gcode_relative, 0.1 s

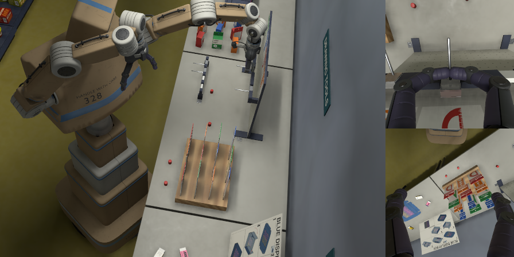R 254 50 537, 9 0 -100, 0 100 0, 126, tips 0 -74 146, 0 74 147. L 360 572 293, -1 1 -100, -59 80 1, 0, tips 0 7 130, 0 -6 131. Base. Camera 1072 -618 1729, -37 45 -82, 70 71 7

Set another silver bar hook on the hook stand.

T2 G91 G1 X0.8 Y0.2 Z-1.3
